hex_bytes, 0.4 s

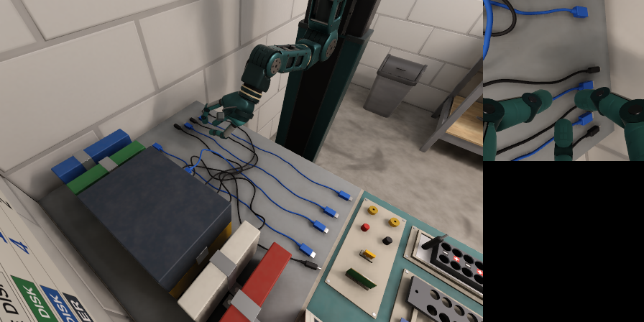R -76 460 529, -68 71 19, -20 -42 89, 26, tips 0 -21 153, 18 11 153, -18 10 152. Base. Camera 542, 2 77 64, 100 -3 0

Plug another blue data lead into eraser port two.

625A0F98D4ED6BCBCCD34800800800800800800800800800800800800
